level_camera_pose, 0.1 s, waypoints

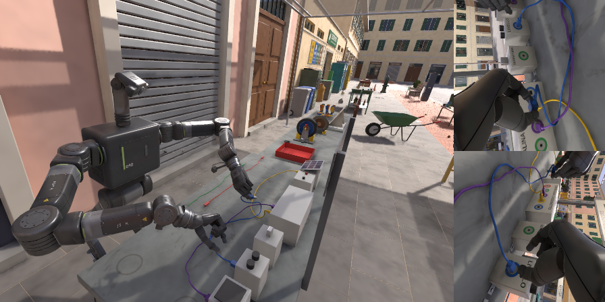R 8 554 547, 63 67 -39, 52 0 86, 16, tips 15 25 124, 15 69 125, 7 44 74, -10 41 66, -21 39 60. L 131 550 832, 66 74 -6, 11 -1 99, 4, tips 15 -33 124, 16 -60 125, 6 -45 63, -10 -43 56, -22 -41 51. Base. Camera 653, 2 38 93, 100 -5 0
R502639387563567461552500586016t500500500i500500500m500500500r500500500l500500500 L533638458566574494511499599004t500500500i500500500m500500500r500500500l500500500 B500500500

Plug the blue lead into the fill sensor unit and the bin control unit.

R502639387564566461552500586016m500500499 L535638450562575478534499594000t502482494i503518494m500500501l501501501 B501500500
